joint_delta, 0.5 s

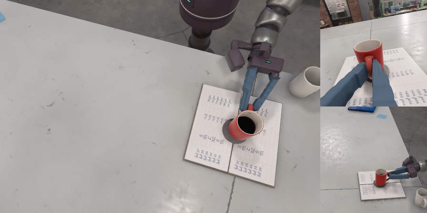R joints -82 24 -30 31 -99 20 25, 241 582 968, 67 69 -26, 71 -70 -1, 13. Torso joints 319. Camera 568 662 1573, -12 -34 -93, -89 45 -5

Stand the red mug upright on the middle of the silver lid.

R525509499496493511501494
